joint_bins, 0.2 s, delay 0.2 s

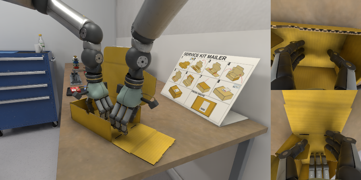R joints 84 39 -112 100 -57 -3 -41, 485 -162 36, -2 18 -98, -98 -18 -1, 50, tips 0 -32 144, 23 35 146, 0 35 146, -23 35 146. L joints 85 4 -116 89 -62 -7 88, 466 -22 21, 5 -2 -100, -5 100 -2, 65, tips 0 42 145, 23 -39 146, 0 -41 147, -23 -40 147. Torso joints 786. Base. Camera 148 -485 310, 73 62 -31, 65 -76 3

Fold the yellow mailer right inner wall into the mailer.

130 145 125 127 135 141 140 127 128 125 129 128 129 128 128 130 128 128 130 128 129 128 128 129 128 128 128 148 128 128 128 128 128 128 128 128 128 128 128 128 127 128 128 128
